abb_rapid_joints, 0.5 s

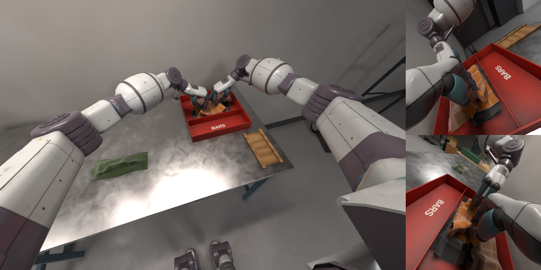R joints 81 40 -70 56 117 -74 -87, 800 -277 63, -1 13 -99, -1 99 13, 0, tips 19 49 152, 28 70 154, 6 70 154. L joints 85 13 -80 62 104 -52 -55, 777 -168 73, 0 -14 -99, -2 99 -14, 0, tips 21 -54 150, 30 -68 154, 5 -67 152. Torso joints 512. Base. Head -14 54. Camera 163 -18 674, 56 -14 -81, -25 -97 0
T_ROB_R: MoveAbsJ [81.1,39.7,-69.8,55.6,117.3,-74.3,-87.4], vmax, fine, tool0;
T_ROB_R: g_MoveTo 0.1;
T_ROB_R: Set_thumb [19.2,49.3,151.8];
T_ROB_R: Set_index [28.3,69.9,154.2];
T_ROB_R: Set_middle [6.1,69.9,154.1];
T_ROB_L: MoveAbsJ [84.9,13.1,-79.8,62.5,103.6,-52.1,-54.9], vmax, fine, tool0;
T_ROB_L: g_MoveTo 0.0;
T_ROB_L: Set_thumb [20.5,-53.9,150.4];
T_ROB_L: Set_index [30.1,-68.2,154.0];
T_ROB_L: Set_middle [5.4,-66.8,152.3];
Set_torso [512.4];
Set_base [0.0,0.0,0.0];
Set_head [-14.3,54.5];

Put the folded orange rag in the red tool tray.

T_ROB_R: MoveAbsJ [80.3,38.7,-71.2,54.8,117.9,-72.3,-88.4], vmax, fine, tool0;
T_ROB_R: g_MoveTo 0.0;
T_ROB_R: Set_thumb [25.0,77.1,139.4];
T_ROB_R: Set_index [29.1,50.0,145.9];
T_ROB_R: Set_middle [6.6,59.4,148.9];
T_ROB_L: MoveAbsJ [84.2,13.8,-79.5,62.8,103.5,-52.1,-55.7], vmax, fine, tool0;
T_ROB_L: Set_thumb [24.9,-77.4,139.5];
T_ROB_L: Set_index [29.1,-48.9,144.9];
T_ROB_L: Set_middle [6.1,-60.7,149.3];
Set_base [0.0,0.1,0.0];
Set_head [-14.2,54.5];
